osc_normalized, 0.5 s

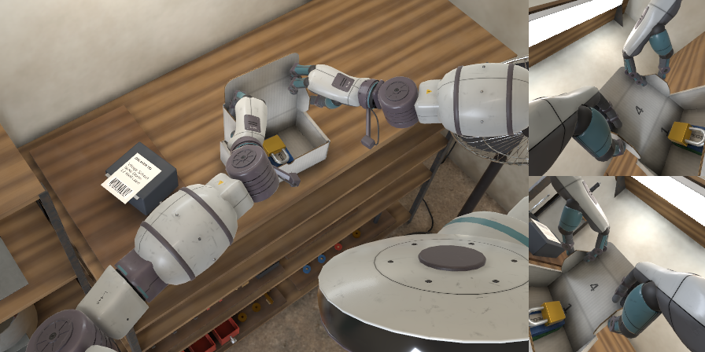R 632 -455 1034, 59 -6 -80, 76 39 53, 31, tips 19 31 153, 29 81 155, 5 83 155. L 664 -280 1034, 57 -15 -81, -56 65 -52, 27, tips 19 -32 154, 30 -77 154, 6 -82 156. Base. Camera 26 310 2158, 37 -40 -84, -68 -74 5

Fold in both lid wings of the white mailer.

[-0.024, -0.047, -0.013, -0.129, 0.135, 0.196, -0.09, 0.010, -0.112, -0.006, 0.000, 0.101, 0.000, 0.001, 0.127, -0.007, -0.001, 0.052, -0.003, 0.162, 0.087, -0.174, 0.25, 0.012, 0.064, -0.005, 0.000, -0.063, 0.000, 0.000, -0.044, -0.006, 0.000, 0.000, 0.000]
